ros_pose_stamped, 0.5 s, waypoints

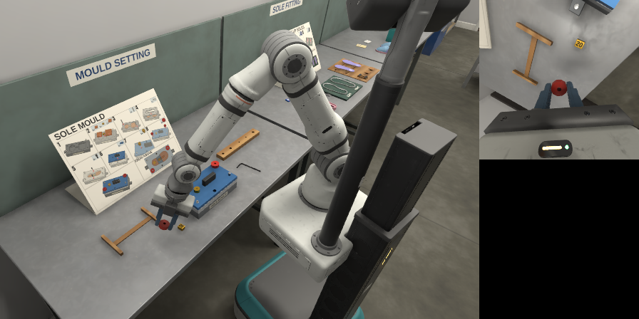R 267 488 101, 13 31 -94, -70 -64 -30, 30. Base. Camera -323 750 885, 56 -52 -64, -64 -77 6
pose: {position: {x: 0.2669, y: 0.4879, z: 0.1008}, orientation: {x: -0.906, y: 0.388, z: 0.003, w: 0.167}}
gripper: {position: 0.0298}
base: {forward: 0.0000, left: 0.0000, turn_left: 0.000}

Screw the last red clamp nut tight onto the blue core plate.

pose: {position: {x: 0.2955, y: 0.4000, z: 0.1180}, orientation: {x: -0.991, y: 0.021, z: -0.063, w: 0.117}}
gripper: {position: 0.0005}
base: {forward: 0.0001, left: 0.0000, turn_left: 0.000}
